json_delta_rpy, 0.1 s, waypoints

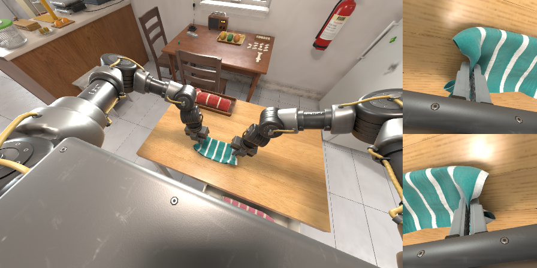R 447 -28 883, 0 22 -98, 0 -98 -22, 4. L 444 160 884, 0 -22 -98, 1 -98 22, 4. Base. Camera 115 26 1521, 50 20 -84, 37 -93 0

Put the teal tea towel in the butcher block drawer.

{"right": {"position": {"x": 4.9, "y": 2.1, "z": 20.4}, "rotation": {"roll": -1.3, "pitch": 0.0, "yaw": -0.1}, "grip": 0.03}, "left": {"position": {"x": 3.7, "y": 2.1, "z": 19.8}, "rotation": {"roll": -1.0, "pitch": 0.0, "yaw": 0.0}, "grip": 0.00}, "base": {"forward": -0.4, "left": 0.0, "turn_left": 0.0}}
